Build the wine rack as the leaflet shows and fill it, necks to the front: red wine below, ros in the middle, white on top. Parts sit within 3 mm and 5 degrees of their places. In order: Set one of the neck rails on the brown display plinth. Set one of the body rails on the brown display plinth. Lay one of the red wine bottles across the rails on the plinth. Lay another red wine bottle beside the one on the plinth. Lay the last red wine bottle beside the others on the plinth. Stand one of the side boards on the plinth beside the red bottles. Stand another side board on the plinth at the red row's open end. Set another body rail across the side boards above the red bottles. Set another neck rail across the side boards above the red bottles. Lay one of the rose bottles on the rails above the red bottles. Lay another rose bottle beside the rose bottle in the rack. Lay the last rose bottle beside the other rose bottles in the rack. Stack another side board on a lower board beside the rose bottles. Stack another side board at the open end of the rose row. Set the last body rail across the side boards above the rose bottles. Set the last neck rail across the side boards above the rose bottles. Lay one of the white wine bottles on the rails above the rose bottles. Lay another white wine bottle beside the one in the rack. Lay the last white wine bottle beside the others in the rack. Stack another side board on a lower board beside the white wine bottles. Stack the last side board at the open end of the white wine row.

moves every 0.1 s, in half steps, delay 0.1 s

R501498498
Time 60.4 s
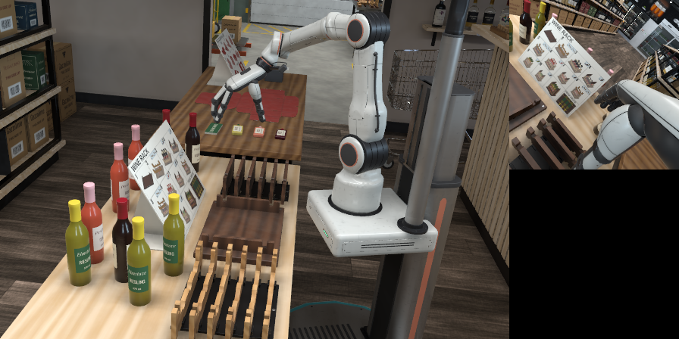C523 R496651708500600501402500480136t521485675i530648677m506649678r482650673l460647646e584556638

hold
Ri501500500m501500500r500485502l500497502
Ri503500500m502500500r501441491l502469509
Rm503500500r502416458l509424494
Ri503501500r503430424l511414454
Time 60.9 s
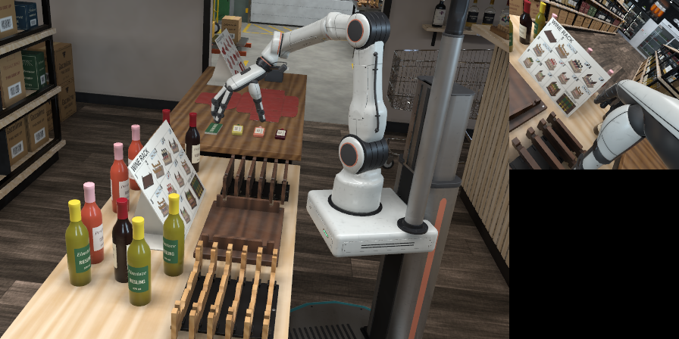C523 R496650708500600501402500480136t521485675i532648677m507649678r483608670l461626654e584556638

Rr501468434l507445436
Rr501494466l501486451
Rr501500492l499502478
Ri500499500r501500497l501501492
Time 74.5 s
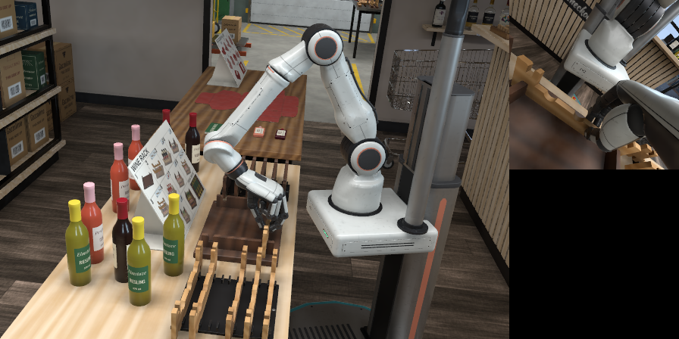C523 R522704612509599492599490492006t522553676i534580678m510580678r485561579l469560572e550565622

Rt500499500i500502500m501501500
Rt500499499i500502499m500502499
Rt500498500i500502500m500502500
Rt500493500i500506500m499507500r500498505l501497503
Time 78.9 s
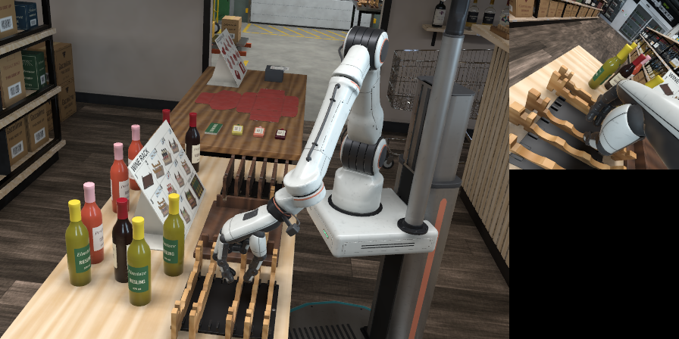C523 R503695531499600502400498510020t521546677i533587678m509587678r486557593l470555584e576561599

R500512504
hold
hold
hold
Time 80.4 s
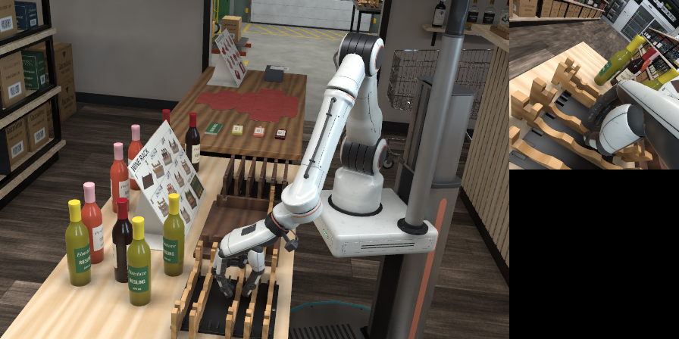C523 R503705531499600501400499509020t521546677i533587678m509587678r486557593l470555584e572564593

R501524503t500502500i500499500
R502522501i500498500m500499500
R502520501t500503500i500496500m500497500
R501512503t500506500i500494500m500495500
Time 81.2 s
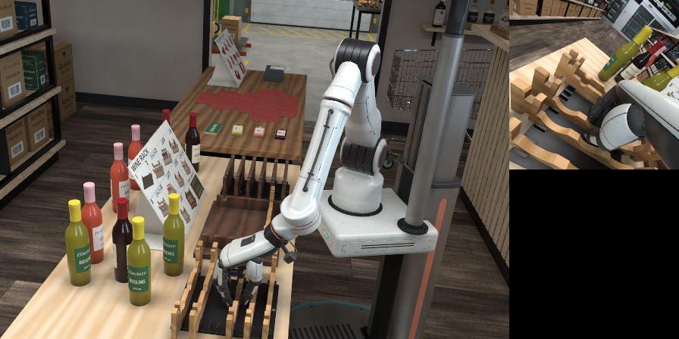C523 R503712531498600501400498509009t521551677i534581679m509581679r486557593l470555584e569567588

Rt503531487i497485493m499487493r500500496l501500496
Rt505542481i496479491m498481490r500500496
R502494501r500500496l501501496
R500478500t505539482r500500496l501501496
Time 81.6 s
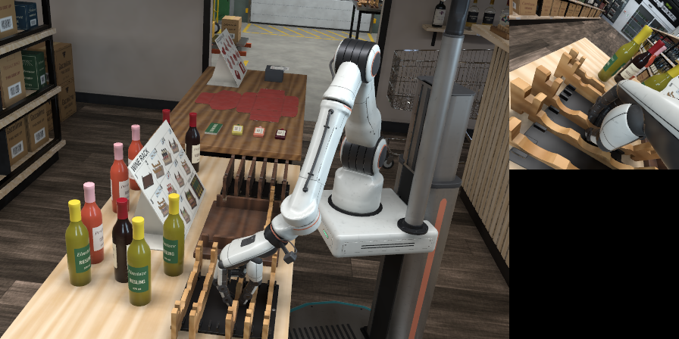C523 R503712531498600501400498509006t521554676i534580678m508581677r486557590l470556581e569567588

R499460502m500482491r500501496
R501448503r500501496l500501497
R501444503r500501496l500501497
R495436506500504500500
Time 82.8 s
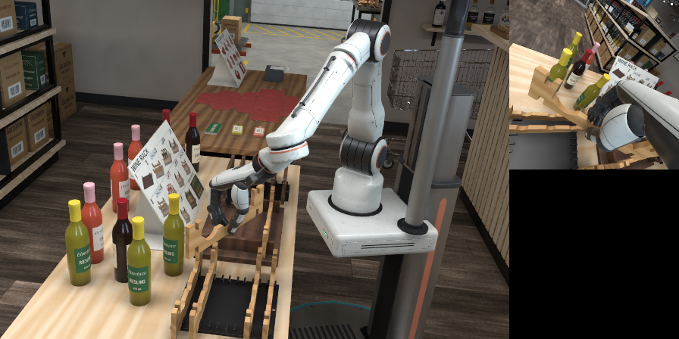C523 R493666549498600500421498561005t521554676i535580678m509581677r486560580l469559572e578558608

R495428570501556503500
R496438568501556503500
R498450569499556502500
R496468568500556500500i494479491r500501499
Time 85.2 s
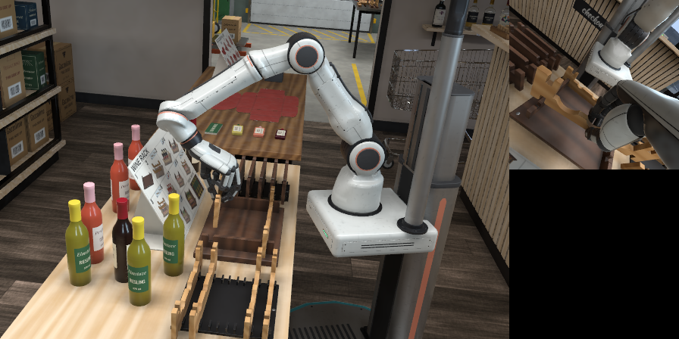C523 R484688624502600500600498496005t521554676i532581678m508581677r486561579l469559572e539572623

R502534505499506502500
R503518499
hold
hold
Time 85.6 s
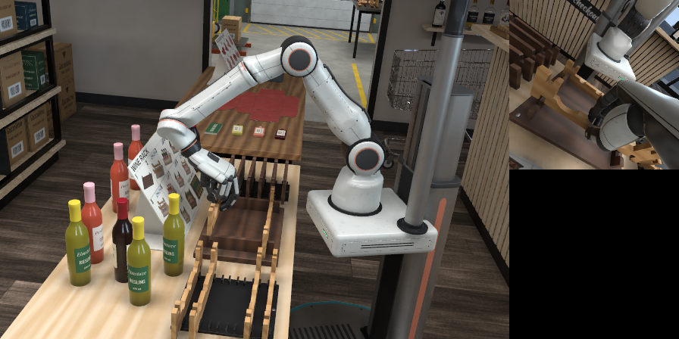C523 R483695625502600500599498490005t521554676i532581678m508581677r486561579l469559572e535575625

hold
hold
hold
R503498499
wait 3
R503512506498500495500
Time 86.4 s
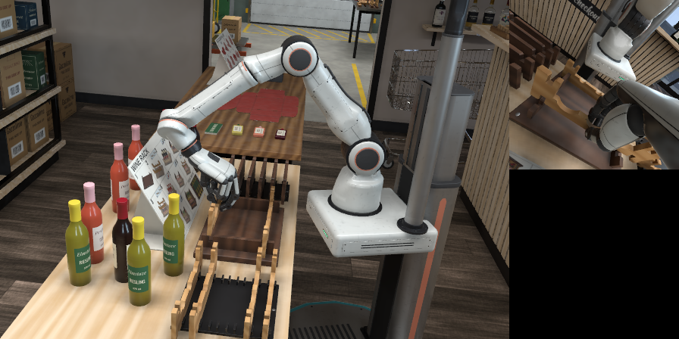C523 R484695625502600500600498491005t521554676i532581678m508581677r486561579l469559572e536574625

R503526511497500492500
R503532508498500495500
R501526503t504538483i497478491m499481490
R503524499
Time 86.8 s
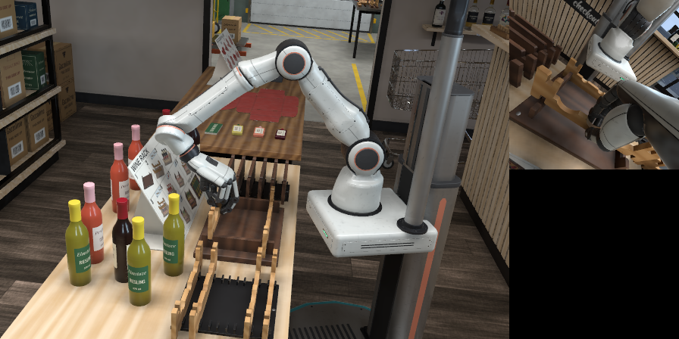C523 R484699627506600499599494491005t521554676i532581678m508581677r486561579l469559572e532578626

R502524501
R502524501
R502524501
R502522501
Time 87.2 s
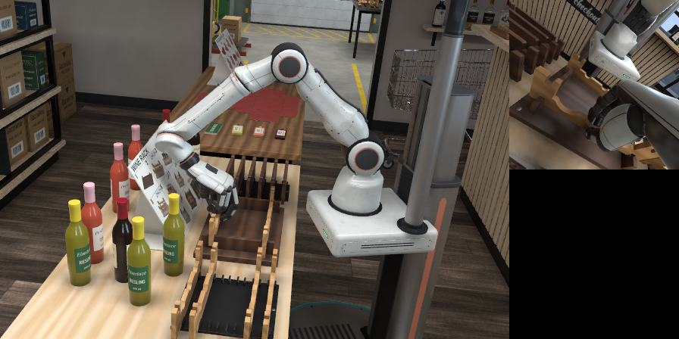C523 R484705626506600499599494491005t521554676i533580678m509581677r486561579l469559572e529580626

R502522501
R502524501t506539482i496479492
hold
hold
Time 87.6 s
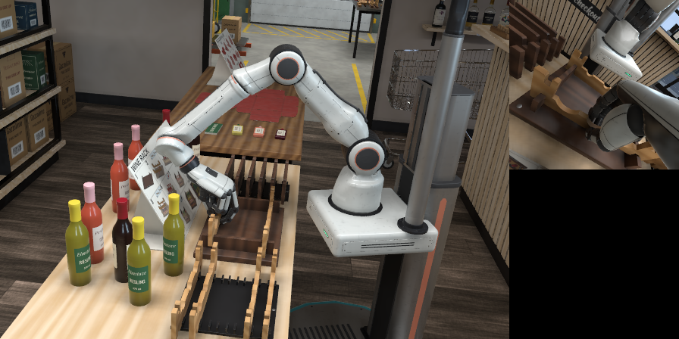C523 R484708626506600499599494490005t520554676i533580678m509580677r486561579l469559572e528581626

R502500501
R502486501
R502472501
R500456500
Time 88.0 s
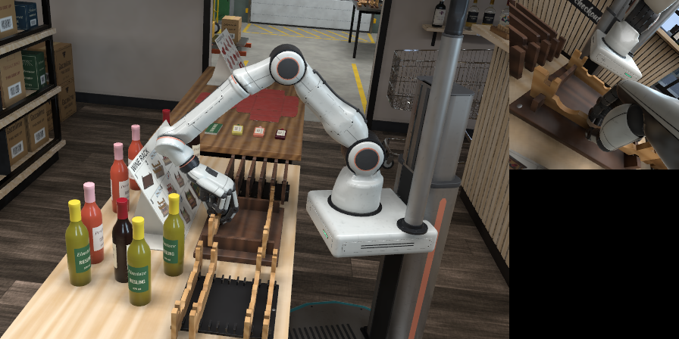C523 R484707626506600499599494491006t521554676i533580679m509581677r486561579l469559572e528581626

R502448501
R502450501
R499466502t504527486i497482492m499486493
R500474500
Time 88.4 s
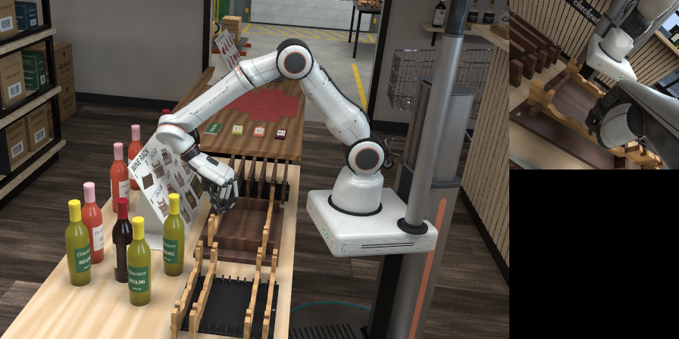C523 R484697626505600499599495491000t522566672i532576677m508575675r486561579l469559572e533577626

R502486501t500493505i501497501m501501504r500496514l501496512
Rm501501503
Rt499495503m500499502
Rt501511496i498491497m499493497r500501502l501500501
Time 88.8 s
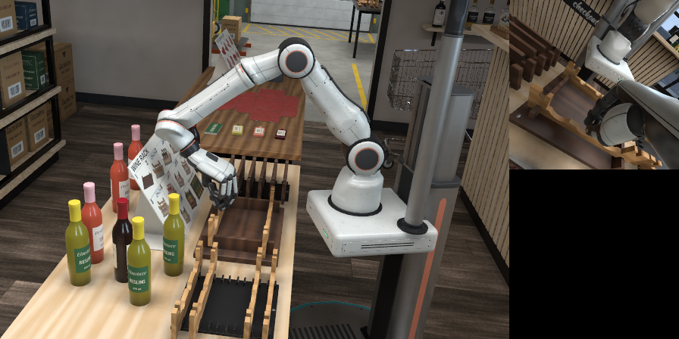C523 R484695627505600499599495491000t522560677i534575679m509575678r486557592l470555583e534576626

R503498499t500507497i499495498m500496498r500500496l502501496
Rt500502499i500498499m500499499r500500496
Rt500502500r500500496l501500496
R503496499r500501496l500501497
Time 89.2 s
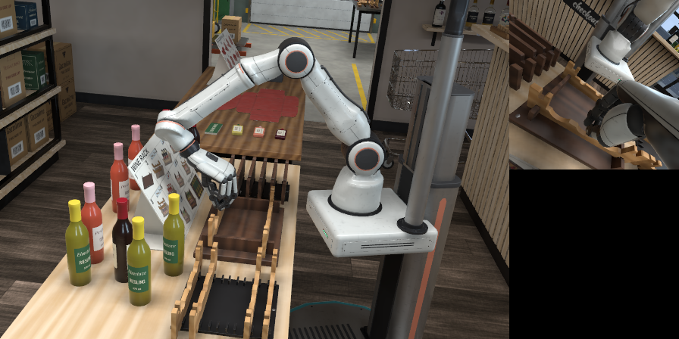C523 R484695626506600499599494491000t521560676i534573678m509574677r486557589l471556580e534576626

R501480489i499498499
R500462478501500503500r499502498l500501499
R497448458
R497446440501500503500r500501500l500500501
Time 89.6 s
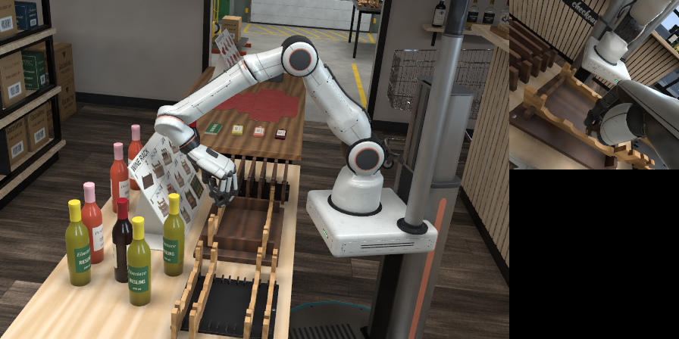C523 R484689623504600499599496491000t521560677i534574678m509574677r486558586l470557578e536574625

R497454428
R495464423499500502500
R493476418498500504500
R495488419500500504500
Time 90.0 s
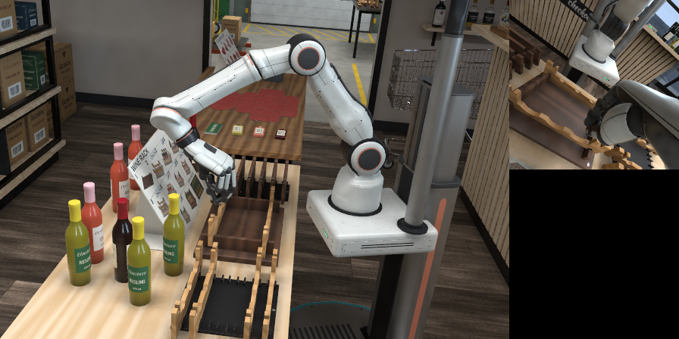C523 R482680606502600500600498491000t521560677i534574678m509574677r486559586l470557578e539572619

R497500428
R496510442
R499518468
R501522489496500503500
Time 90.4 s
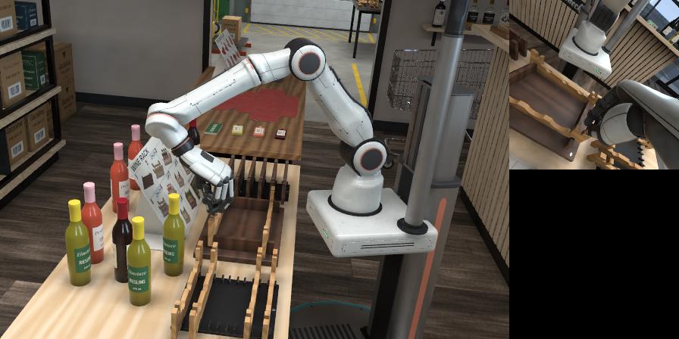C523 R481681591501600501600499491000t521560677i534574678m509574677r486559586l470557578e538574613

R501518498
R502514501
R501512503
R501510503m500499500
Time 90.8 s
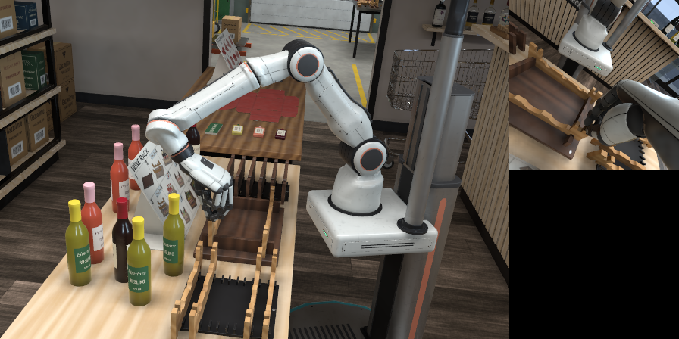C523 R481685590500600500600500491000t521560677i534574678m509574677r486559586l470557578e537575612

R501514503t501506498i499496499m500498500r500499501
R501518503t501507498i499495499m500497500l501499501
R501522503t501509497i499495498m500497500
R501522503t501507497i499496498m500497499r499500501
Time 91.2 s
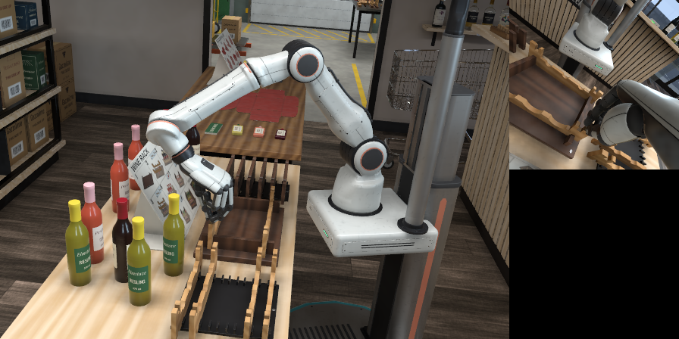C523 R481687590500600499600500491000t522561676i534573678m509574677r486558587l470556579e537575612

Rt500506498l500500501
Rt501509497i498495498m500496498
Rt501512496i498493498m499495498l500501500
Rt501513495m499494497r500500499
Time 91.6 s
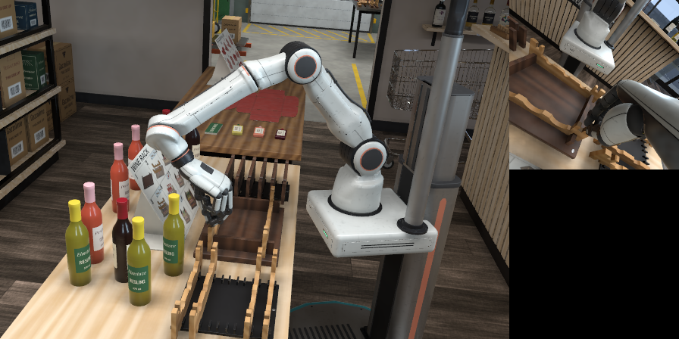C523 R481688591500600500600500491000t522561676i534573678m509573677r486558588l469556580e536576612

Rl501500499
Rt501508497i499495498m500497498r500501496l501501497
Rt500502500i500498499m500499500l501501497
Rt500501499i500499499m500500501r500501497l500501497
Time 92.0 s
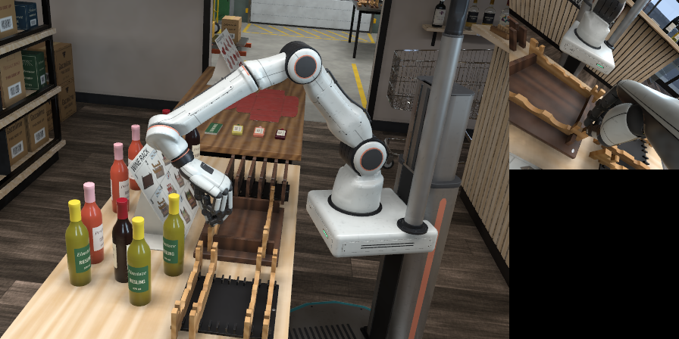C523 R481688591500600500600500491000t521561676i534573678m509573677r486558585l470557578e536576612

Rt500502499r500501499l500500499
Rt500502499r500500501l501499501
Ri499499500m500500499r500500502l501499502
Rt500497500i500504501m500505500r500499503l501499503
Rt500489500i501511500m500512500r500499507l501499506
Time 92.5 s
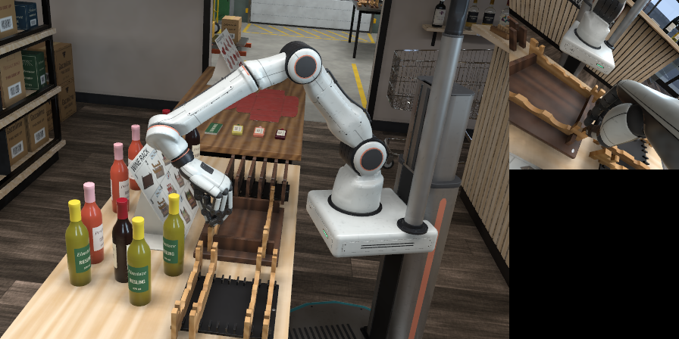C523 R481688591500600500600500491000t521560676i534574678m508574678r486559585l470557578e536576612

Rt500485501i501513501m500514501r500499507l500499506
Ri500511500r500499506l501498504
Rl500500502
hold
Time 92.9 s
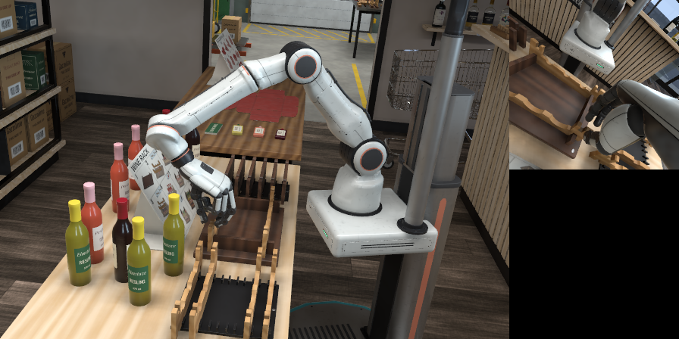C523 R481688591500600500600500491021t521546677i534587679m508588678r486557593l470555584e536576612

hold
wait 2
R502494501
R502478501
R502462501t500498500i500502500m500502500
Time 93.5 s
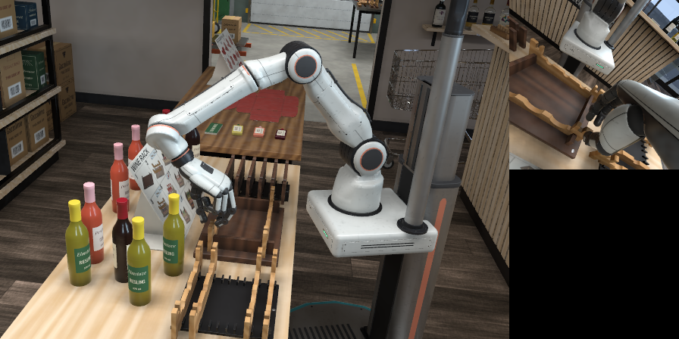C523 R481688591500600500600500491022t521545677i534588678m508588678r486557594l470556585e536576612

R499454502499498502500t500492500i500508500m500508500
R493456505498490504500t500487500i500513500m500513500
R482462509495478509500t500483500i500516500m500516500
R472468510491468513500t500482500i500517500m500517500
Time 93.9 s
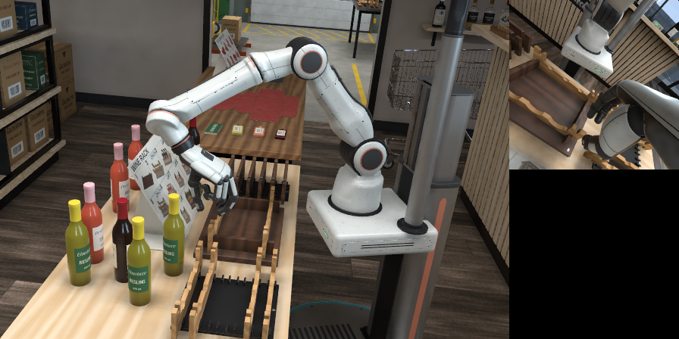C523 R479678591497600498600503497042t521535677i534598678m509598678r486557594l470556585e539573613

R465470511489460517500t500485500i500514500m500514500
R462474512489456517500
R459474510491454518500
R457474509491456518500
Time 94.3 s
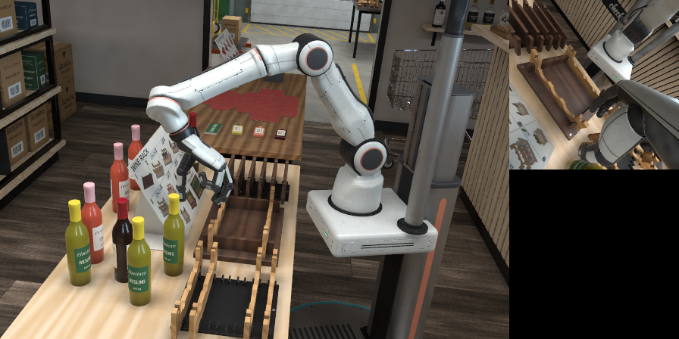C523 R470672593488598486595516527075t521518677i534615678m509615679r486557594l470556585e543571613

R458476507491456518500
R459478506492458516500
R464478504493464514500
R470482502495472513500
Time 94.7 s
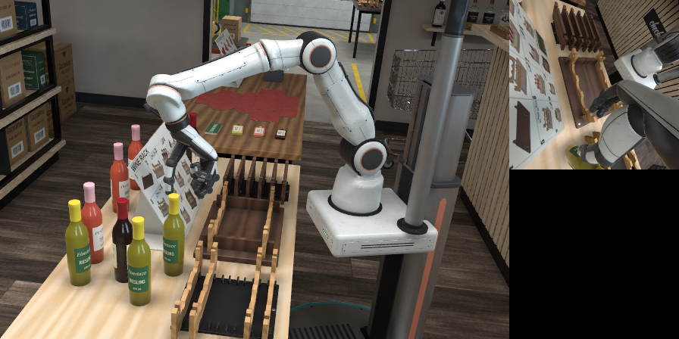C523 R460667593483595474579529555076t521518677i534615678m509615679r486557594l470556585e545569614

R478488502497480510500
R488492501497488505500
R496496500498496504500
hold
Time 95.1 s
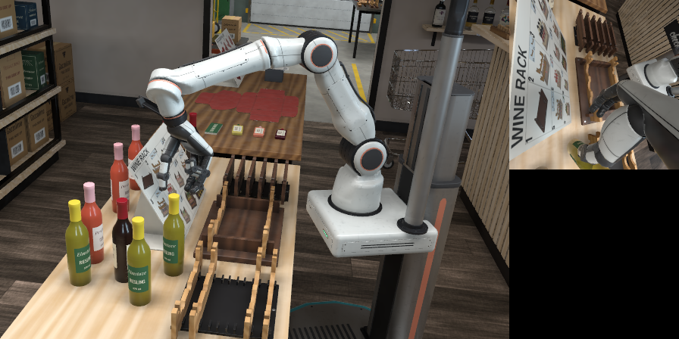C523 R456665593482593469569535564076t521518677i534615678m509615679r486557594l470556585e546568614

hold
hold
B495502500
B483505500
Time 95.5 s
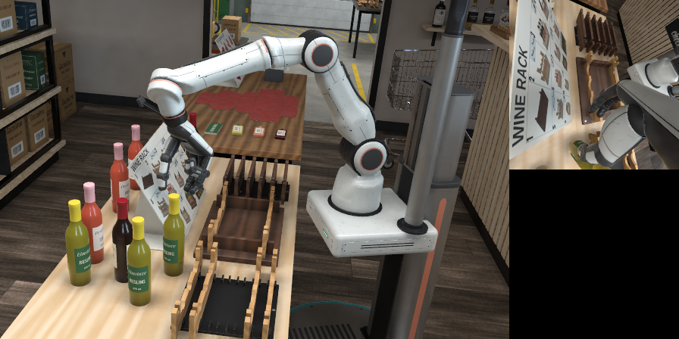C523 R456665593481593469569535564076t521518677i534615678m509615679r486557594l470556585e546568614

R505496503 B468509500
B456513500
B450515499
B448515499
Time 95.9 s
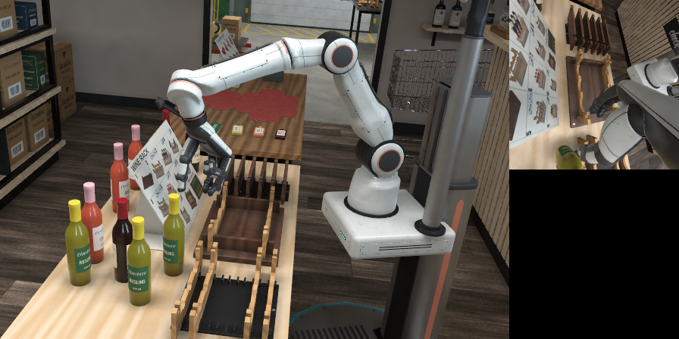C523 R472664592481593469569535564076t521518677i534615678m509615679r486557594l470556585e559568613

B453513500
B462511500
R497500501 B475507500
B489503500
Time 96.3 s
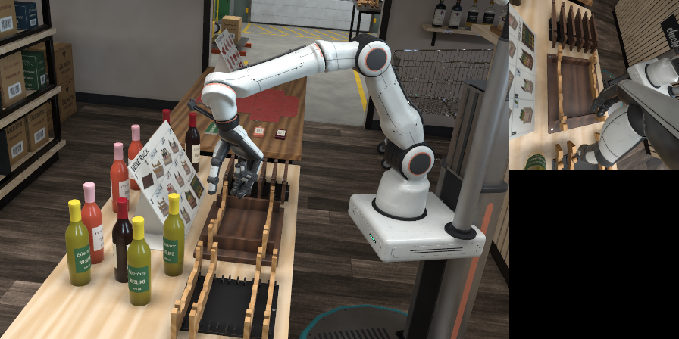C523 R492664590481593469569536564076t521518677i534615678m509615679r486557594l470556585e580568612

hold
hold
hold
hold
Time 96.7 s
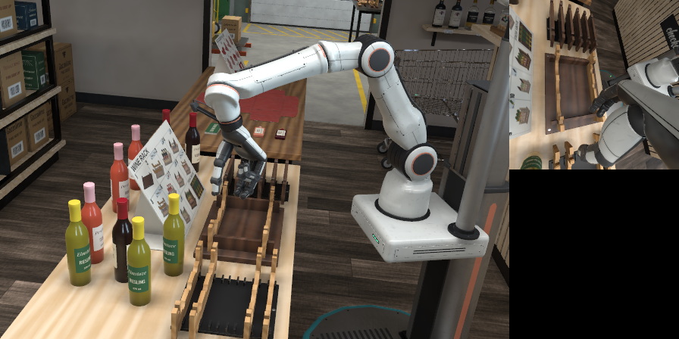C523 R492665590481593469569535564076t521518677i534615678m509615679r486557594l470556585e583568611

R493494501498492504500
R479490498496480507500
R464486495494468511500
R454484494494460512500
